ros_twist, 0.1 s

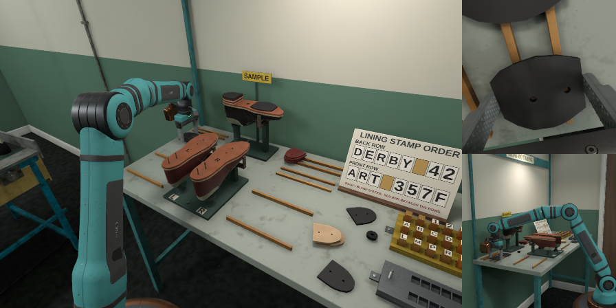R 870 151 23, -1 1 -100, -97 25 1, 89. Camera -123 -499 611, 78 34 -52, 36 -93 -7

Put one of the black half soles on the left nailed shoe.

twist: {linear: {x: 0.000, y: 0.000, z: 0.000}, angular: {x: 0.00, y: 0.00, z: 0.00}}
gripper: {position: 0.088}
